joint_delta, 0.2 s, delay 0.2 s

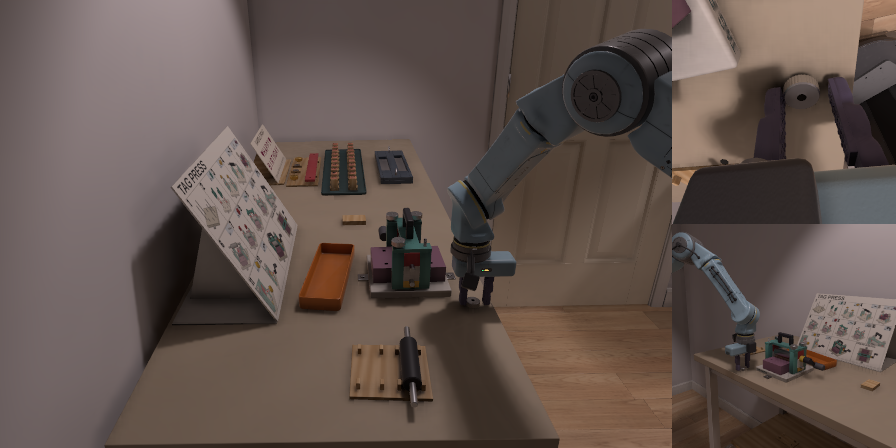R joints -4 56 -13 85 5 48 7, 648 -33 20, -1 1 -100, -58 -81 0, 31. Torso joints 580. Base. Camera 127 605 529, 76 -51 -41, -57 -82 -3

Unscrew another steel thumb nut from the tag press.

R497498498497499506504508 B500500500
